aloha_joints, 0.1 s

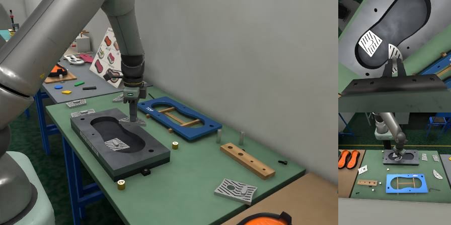R joints 1 39 35 104 -30 47 -91, 499 224 102, 0 0 -100, 63 77 0, 12. Torso joints 520. Base. Camera 53 -564 538, 55 72 -42, 80 -59 4
[0.011, 0.672, 0.618, 1.819, -0.516, 0.822, -1.587, 0.11, 0.520, 0.000, 0.000, 0.000]

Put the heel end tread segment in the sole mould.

[-0.081, 0.715, 0.685, 1.783, -0.580, 0.852, -1.712, 0.00, 0.520, 0.000, 0.000, 0.000]
